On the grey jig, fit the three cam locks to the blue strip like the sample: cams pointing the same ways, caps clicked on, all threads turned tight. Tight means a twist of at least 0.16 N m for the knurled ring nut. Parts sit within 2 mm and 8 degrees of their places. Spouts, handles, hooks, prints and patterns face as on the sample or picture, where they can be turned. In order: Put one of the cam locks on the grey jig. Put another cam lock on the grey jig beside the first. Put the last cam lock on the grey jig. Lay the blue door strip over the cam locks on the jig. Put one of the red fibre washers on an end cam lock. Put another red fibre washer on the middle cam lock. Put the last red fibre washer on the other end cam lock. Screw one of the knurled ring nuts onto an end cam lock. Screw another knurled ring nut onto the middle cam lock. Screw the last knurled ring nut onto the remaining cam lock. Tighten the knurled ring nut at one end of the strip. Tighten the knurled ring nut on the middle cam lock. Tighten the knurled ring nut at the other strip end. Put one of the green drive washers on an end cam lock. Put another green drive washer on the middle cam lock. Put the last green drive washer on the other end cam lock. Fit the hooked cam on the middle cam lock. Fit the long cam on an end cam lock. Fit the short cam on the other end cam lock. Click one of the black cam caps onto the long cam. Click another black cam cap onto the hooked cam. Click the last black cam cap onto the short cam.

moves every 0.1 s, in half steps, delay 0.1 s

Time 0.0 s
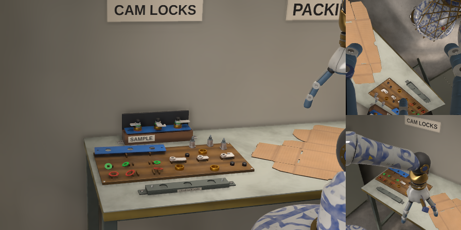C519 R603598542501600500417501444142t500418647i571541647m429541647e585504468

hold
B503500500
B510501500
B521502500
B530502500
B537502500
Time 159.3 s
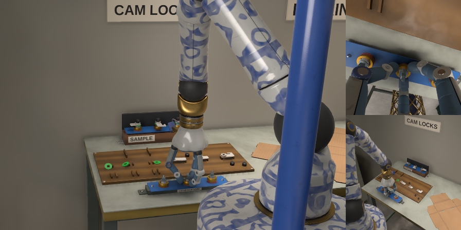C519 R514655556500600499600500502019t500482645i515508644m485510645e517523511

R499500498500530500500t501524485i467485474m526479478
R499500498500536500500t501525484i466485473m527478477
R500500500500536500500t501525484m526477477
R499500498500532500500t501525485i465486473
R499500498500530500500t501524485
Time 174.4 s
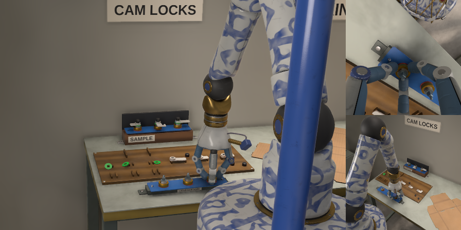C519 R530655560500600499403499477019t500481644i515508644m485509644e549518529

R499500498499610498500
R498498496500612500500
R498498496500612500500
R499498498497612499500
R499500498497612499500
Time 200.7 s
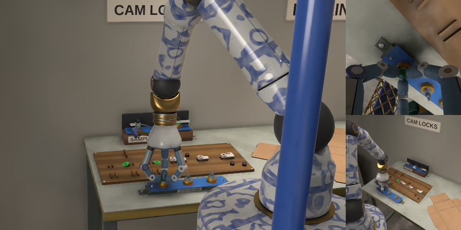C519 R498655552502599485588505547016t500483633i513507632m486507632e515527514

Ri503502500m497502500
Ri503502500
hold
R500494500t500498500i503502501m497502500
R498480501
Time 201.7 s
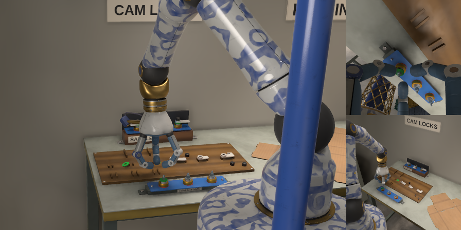C519 R490647561512599488574499568026t500479633i518510632m481510632e512529513

R437512562507450484500
R436512565507450486500
R438512564507450486500
R441512561505452487500
R449510549506458489500
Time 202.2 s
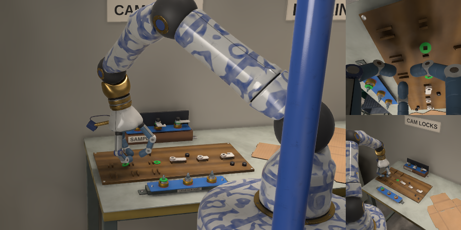C519 R475650576527596501539488591026t500479633i518510632m481510632e500547519

R461510537505466491500
R477514522503480497500
R490516513
hold
R498502501
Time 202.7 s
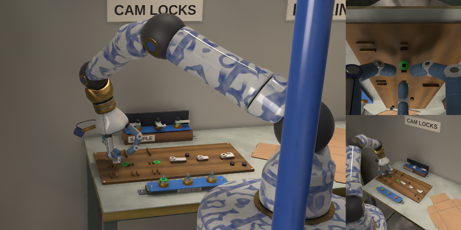C519 R470654582530595507524485596026t500479633i518510632m481510632e497555522

hold
hold
R503506501
R505514502502502499500
R509524501
R509528501
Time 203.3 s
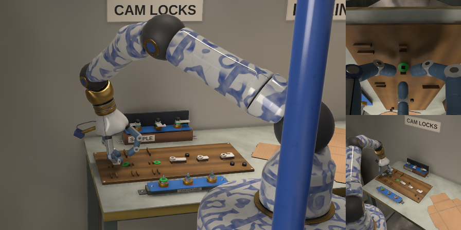C519 R470656582531595508525484596026t500479633i518510632m481510632e496556522

R507522501
R505512502
R503506501
hold
Rt500503500i498499500m502499500
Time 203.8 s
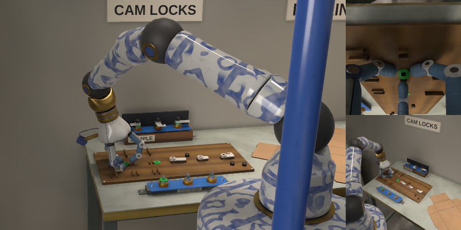C519 R471660583531595508524485596026t500479632i518510632m481510632e496557522

Rt500505500i496498500m504498500
hold
Rt500504501i497498501m504498501
Rt500503501i497498501m504498501
Rt500503501i497498501m504498500
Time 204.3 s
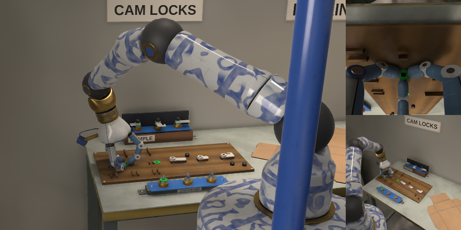C519 R471660583531595508524484596016t500485632i514508632m485508633e496557522

Rt500499500i500499500m501500499
Rt500501499i497498498m504498497
Rt500502497i496497496m506497495
Rm506497496
Ri496497497
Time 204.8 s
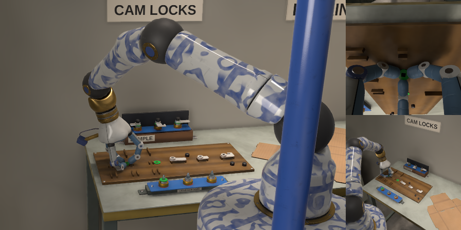C519 R472660583531595508524484596015t500485632i513508632m486508633e496557522

hold
hold
R505488496
R513476490499498503500
R541474474497496510500t500502499i497498498m503498498
R567480458493496516500i498498499m502499499
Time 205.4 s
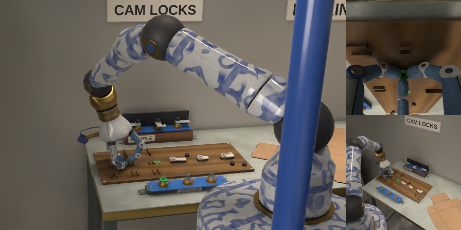C519 R473657581529595508524485596014t500485632i513508632m487507632e498550520

R583482449493494520500
R587482447491494521500
R588482447490494519500i497498498m503498499
R586484446490494519500i496498497m503498498
R584484446490494519500
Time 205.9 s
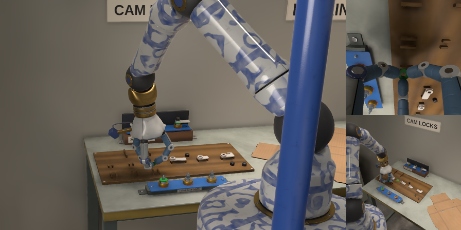C519 R495652568511599503520495598014t500485632i513507632m487507633e517526518

R583484449492494518500t500503499
R573488457492496516500
R559492465493496514500
R537502479t500502499i497498498
R519510488i498498498m502499499
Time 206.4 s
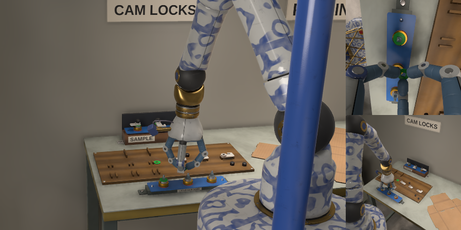C519 R513649556495600497516503599014t500485632i513508632m486507633e535516518

R505510496497500499500
hold
hold
hold
R501502502500498500500
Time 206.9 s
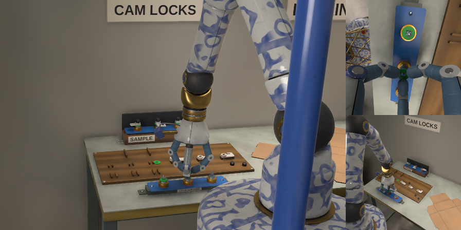C519 R514650555495600496516505599014t500485632i513507632m487507633e535517519

R501506502498496501500
R501510502
R501512502
R500512500501498502500
R502510499
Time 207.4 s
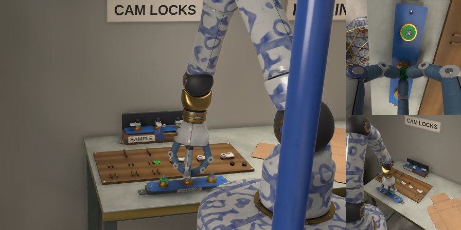C519 R514653556495600495514505599014t500485632i513507632m486507633e535518521

R502512499500500500500
R500510500
R500496500500500500500t500502498m501498499
R500492500
hold
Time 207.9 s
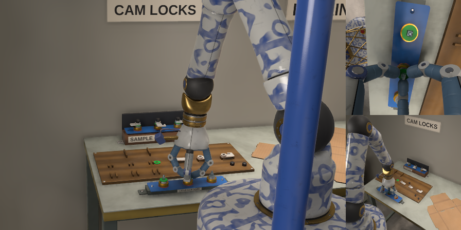C519 R514654556494600496514505599014t500485632i514507632m487507632e535519522

hold
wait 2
R500500500
R500504500
R500508500
hold
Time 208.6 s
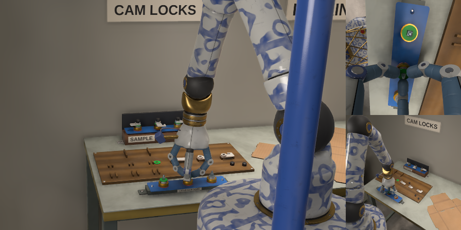C519 R514654556494600496514505599014t500485632i514507632m487507632e534519522

Ri497499499
Rt500503498m501499500
Ri496499498
Rt500502499i498499499
Rt500501500i500500499m501500500
Rt500499500i501500500m499500500
Rt500498500i502501500m498501500
Rt500497500i502501500m497501500
R500500500
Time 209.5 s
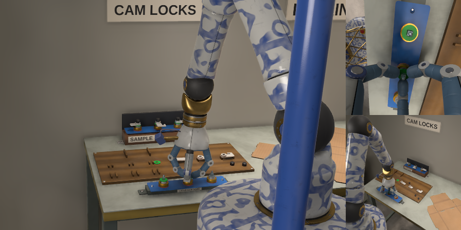C519 R514655556494600496514505599017t500483632i515507632m485508632e534519523

Ri501501500m499501500
Rt500499500
R500492500t500497501i503502501m498502501
R499476503i503502501m497502501
R490468517500498500500
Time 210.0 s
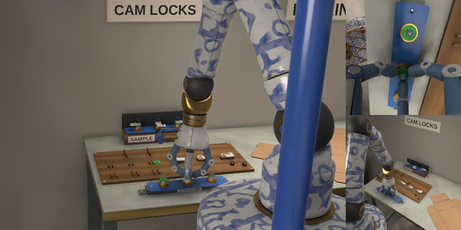C519 R514652556494600496514505599024t500479633i518509632m482510632e535518521

R472472544501492497500t500499500
R457484569503488497500
R447498582505484496500i500501500
R445506587505484496500
R445508587505484496500
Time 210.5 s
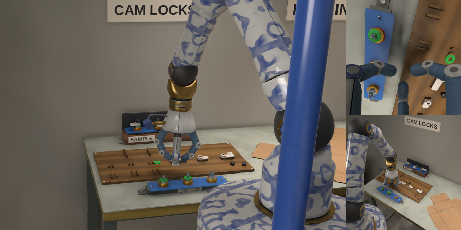C519 R503649573498600497503503600026t500479633i518510633m481510633e528524526

R449508581505486496500
R455506570504486498500
R467508552504490498500
R482514529
R492514512503498501500
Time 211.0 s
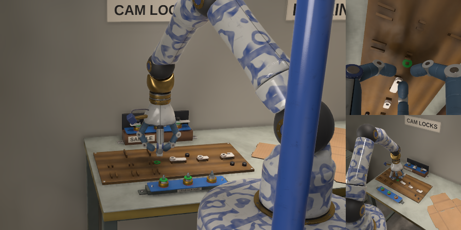C519 R493652589501600499493501600026t500479633i518511633m481510633e522535534

hold
hold
R500500500
hold
R500504500
R500510500
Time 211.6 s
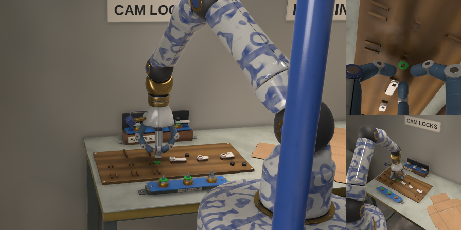C519 R493653590500600500492500600026t500479633i518511633m481510633e522536534

R500520500
R500530500
R500530500
R500522500
R500512500
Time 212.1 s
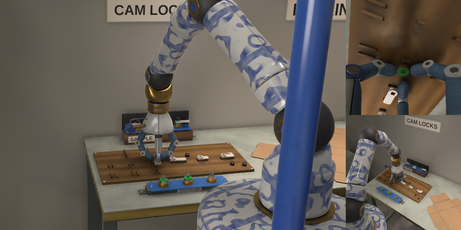C519 R493660590500600500492500600026t500479633i518511633m481510633e520540537

hold
hold
Rt500505500i496497500m505498500
hold
Rt500505500i496497500
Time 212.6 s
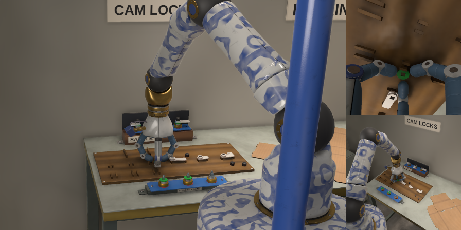C519 R493660590500600500492500600020t500482633i516509633m484509633e520540537

Rt500504500i496498500m504498500
Rt500504500i496498500m504498500
Ri496498500m504498500
Rt500500499i498499499m502499499
Rt500502497i496498496m504497496
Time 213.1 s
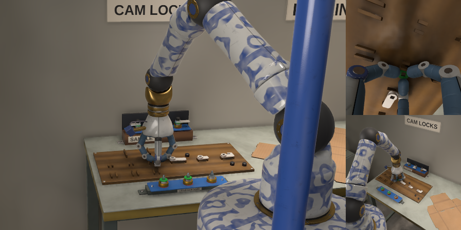C519 R493660590500600500492500600014t500485633i513507633m487508633e520540537

Ri495497496m505497496
hold
hold
R502486499
R507470495
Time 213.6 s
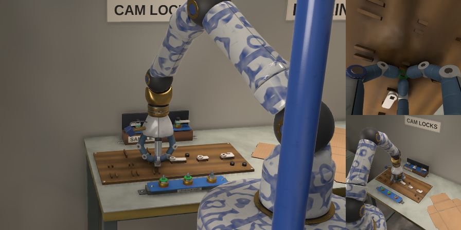C519 R493660590500600500492500600014t500485632i513507632m487507632e520539537

R526462479500502500500
R549462461500504500500
R567472447500506500500
R575482439499506498500
R576488437499506498500
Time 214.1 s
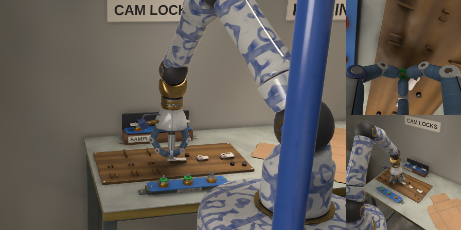C519 R506652579500600501496499600014t500485632i513507632m487507632e528527529

R576490437499506498500
R578490438
R577490440499504498500
R565492448499506498500
R550494458
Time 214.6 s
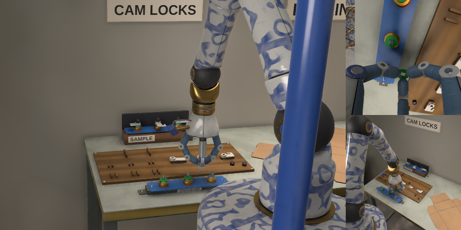C519 R526649563501600501501499600014t500484632i513507632m487507632e539516520

R531504475
R515512490
R506510498
hold
hold
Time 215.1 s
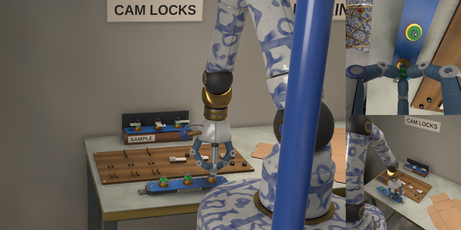C519 R530650560501600501502499600014t500484632i513507632m487507632e540515520

hold
hold
R500504500501502502500
R501510502
R501512502499502503500i497497497m505498497
R498510501
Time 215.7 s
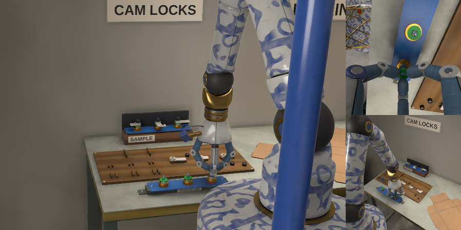C519 R530651560500600501502499600014t500484632i513507632m487507632e540516522

R500510500500500500500
R500512500
R500512500
hold
hold
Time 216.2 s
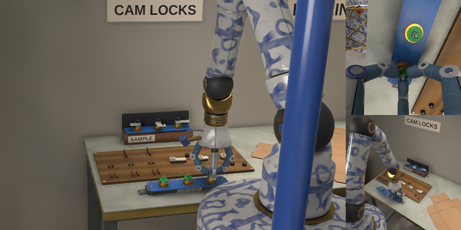C519 R530654560500600500503500600014t500484632i513507632m487507632e540518524

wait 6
Rt500502500i498498499m502499499
Rt500501500i499500500m501500500
Rt500499500i501500500m499500500
R500500500t500498500i502501500m498501500
Rt500497500i503501500m497501500
Ri502502500m497502500
Rt500498500i502502500
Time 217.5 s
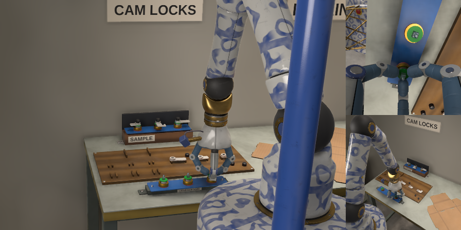C519 R530654560500600501503499600018t500482632i515508632m485508632e540518524

hold
R500492500t500499500m499501500
R500478500t500499500
R505466511500494500500
R510460535500480500500
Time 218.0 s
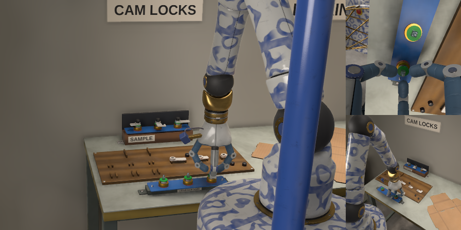C519 R530650561500600501501499600023t500480632i517509632m483510632e541516521

R517468558500466500500
R521486578500456500500
R524502585499452498500
R525508587499452498500
R526508585500452500500
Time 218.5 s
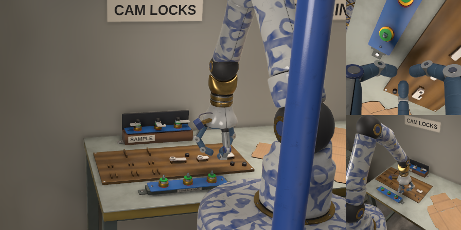C519 R536647580500600499464501593023t500480632i517509632m483510632e547520530

R526508585500450500500
R524508579502454499500
R519506568503460501500
R514508550503470501500
R508514529500484500500
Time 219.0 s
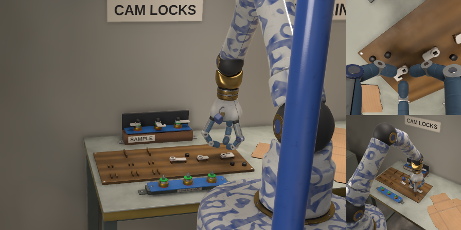C519 R542650600500600499430500571023t500480632i517509632m483510632e553528542

R502514510
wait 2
R500500500
hold
R500502500
R498508501502500499500
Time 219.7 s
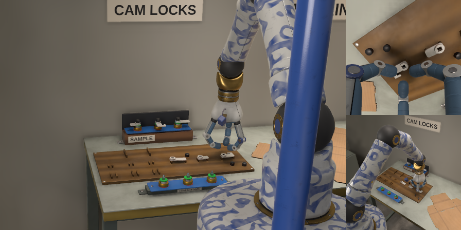C519 R542652600500600499430500571023t500480632i517509632m483510632e553530543

R499518503
R499524503
R500524500
R500518500
R500510500
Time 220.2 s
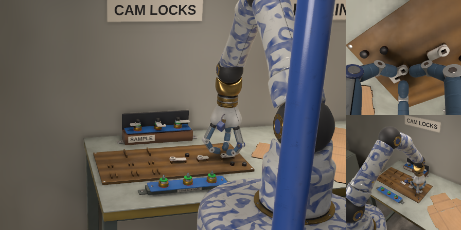C519 R542657601500600500430500571023t500480632i517509632m483510632e552533546

hold
hold
Rt500502500i498499500m502499500
Rt500505500i496498500m504498500
hold
Rt500504500i496498500m504498500
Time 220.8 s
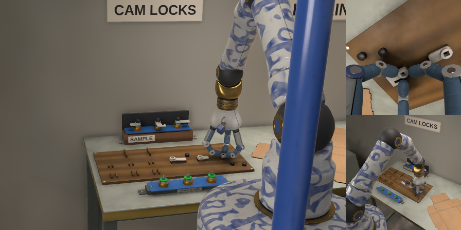C519 R542658601500600500430500571016t500484632i514508632m486508632e552533546

Rt500504500i496498500m504497500
Rt500504500i496498500m504497500
Rt500504500i496498500m504497500
Rt500500499i498499498m502499498
Rt500502497i495497496m505497496
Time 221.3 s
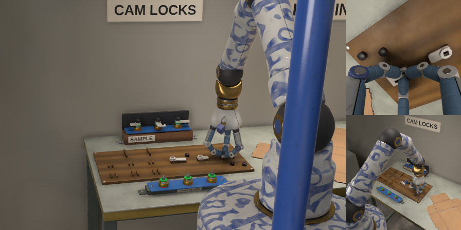C519 R542657601500600500430500571010t500487633i511507634m489507634e552533546

hold
Rt500504497i495497496
Ri494497496m506497496
Rt500505497m507497495
Ri493496495
hold
R500498500
R498488494500502500500
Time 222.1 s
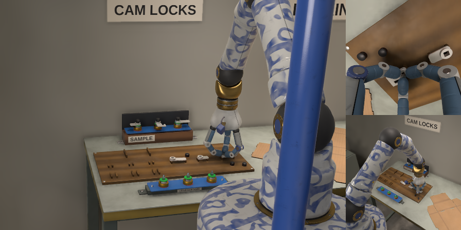C519 R542657601500600500430500571011t500486632i511506633m489506633e552533546

R493478488500508500500
R480478467500532500500
R467484445500558500500
R458486433500570500500
R459488430500572500500
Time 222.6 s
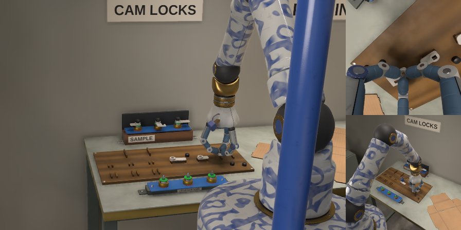C519 R536653592500600500453500588011t500486632i511506633m489506633e545526538

R457490427500572500500
R455490427500572500500
R456488429500572500500
R458488429498572501500
R458488429499572503500
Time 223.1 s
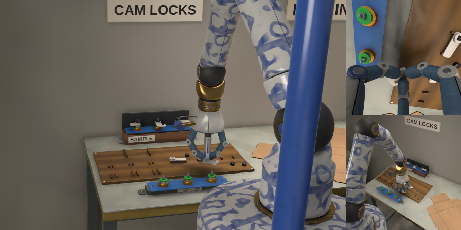C519 R525650574501600501518499598011t500486632i511506633m489506633e535520524

R456490429500572500500
R462490438500564500500
R468492448500556500500
R482502466498538501500
R491512482
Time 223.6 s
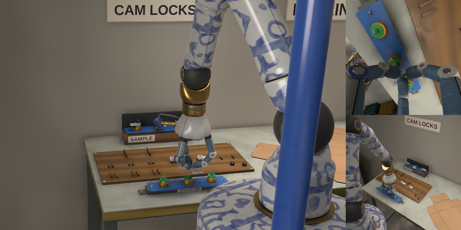C519 R515647558501600502568498573011t500486632i511506633m489506633e528517512

R496510495500504500500
hold
hold
R500500500
hold
R499504498499500498500
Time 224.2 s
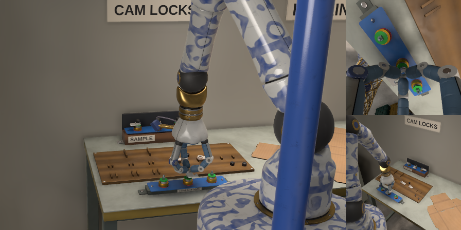C519 R514649556501600501571498570011t500486632i511506633m489506633e527517512

R501508497
R499510498499500498500
R499510498
R499512498
R500500500
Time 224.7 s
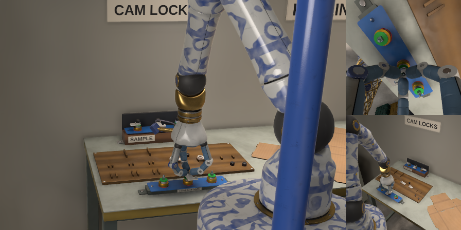C519 R514651556502600501572498570011t500486632i512506632m488506632e526519513

R500498500
hold
hold
hold
hold
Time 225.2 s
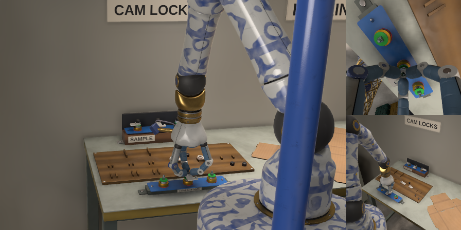C519 R514651556502600501571498570011t500486632i512506632m489506632e526519513

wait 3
R500500500
hold
R499500498
R501502497
hold
R502502499
R503502501
R501502502
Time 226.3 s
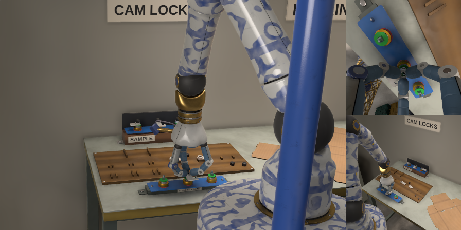C519 R514651556502600501571498570011t500486632i512506632m489506632e526519513

R498506501
R498508501
R500506500
hold
R500502500
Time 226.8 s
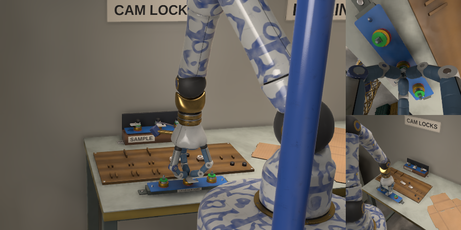C519 R514653556502600501571498570011t500487632i511507632m488507632e525519514

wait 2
Rm506496496
Rt500502499i497498498m503498498
Rt500499500i501500500m499500500
Ri501501500m499501500
Rt500498500i502501500m498501500
Rt500497500i503502500m497502500
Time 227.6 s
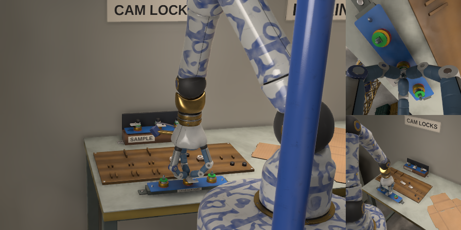C519 R514653556502600501571498570013t500486632i512507632m488507632e525520514

Rt500496500i504502500m496502500
hold
hold
hold
Rt500499500i501501500
R499490503500498500500t500498500i501501500m499501500
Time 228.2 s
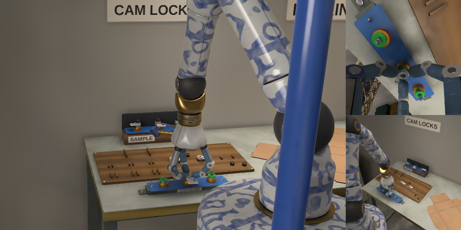C519 R514653556502600501571498570021t500482632i516509632m484509632e525520514

R497480510500496500500
R492480527500476500500
R485490547498448501500
R483498563498430501500
R483500570498426501500
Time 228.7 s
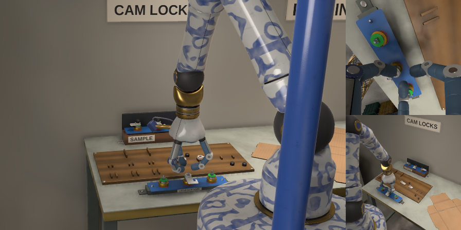C519 R512650563502600500551499586024t500480632i517510632m483510632e527520518

R481498570498424501500
R479498571499426503500
R479498571501426502500
R481498570501426502500
R484498561501432502500
